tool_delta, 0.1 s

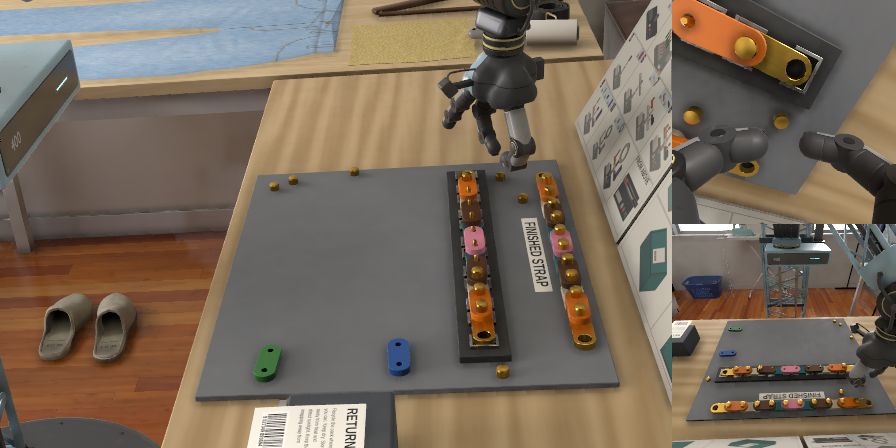R 191 707 1516, -3 100 6, -32 -7 94, 24, tips 0 -25 157, 30 124 157, 0 22 160, -30 125 157. Camera 1512, -4 47 88, 100 9 0

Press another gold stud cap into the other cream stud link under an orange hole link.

R500499515500500500499t500500500i500500500m500500500r500501500
